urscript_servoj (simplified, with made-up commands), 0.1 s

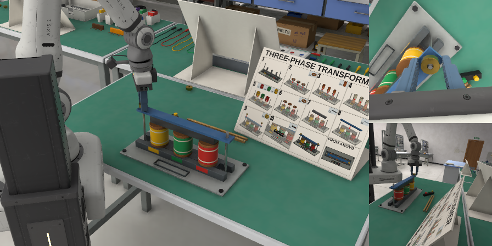R joints 59 6 141 0 33 -151, 223 -269 956, 0 0 -100, 100 4 0, 35. Torso joints 505. Base. Camera -971 -178 1620, 84 -16 -52, -18 -98 0
servoj([1.0252, 0.1087, 2.4537, -0.0016, 0.5807, -2.6390])
rq_move(175)
set_torso([0.505])
set_base([0.000, 0.000, 0.0000])

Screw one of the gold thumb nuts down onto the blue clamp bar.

servoj([1.0255, 0.1093, 2.4538, -0.0020, 0.5800, -2.8746])
rq_move(216)
set_base([0.000, 0.000, -0.0001])
